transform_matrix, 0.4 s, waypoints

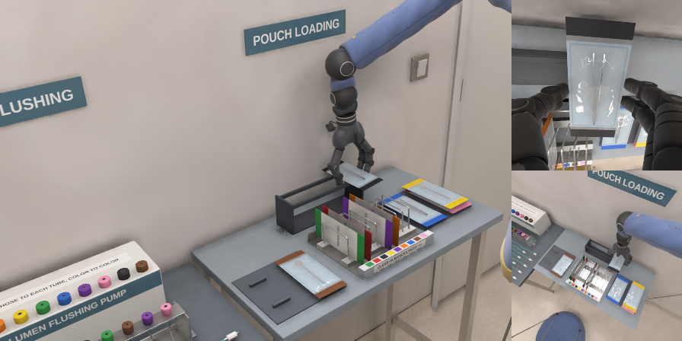R 733 -391 109, -5 -13 -99, -29 -95 13, 81, tips 0 -53 177, 15 50 178, -15 50 178. Base. Camera 21 936 859, 57 -69 -44, -79 -61 -6
matrix: 0.955 -0.293 -0.046 0.733 -0.297 -0.947 -0.126 -0.391 -0.006 0.133 -0.991 0.109; gripper: 0.081; thumb: 0.000 -0.053 0.177; index: 0.015 0.050 0.178; middle: -0.015 0.050 0.178
base: 0.000 0.000 0.000

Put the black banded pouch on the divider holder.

matrix: 0.954 -0.298 -0.044 0.733 -0.301 -0.947 -0.117 -0.391 -0.007 0.125 -0.992 0.109; gripper: 0.090; thumb: 0.000 -0.059 0.177; index: 0.015 0.055 0.178; middle: -0.015 0.055 0.178
base: 0.000 0.000 -0.001
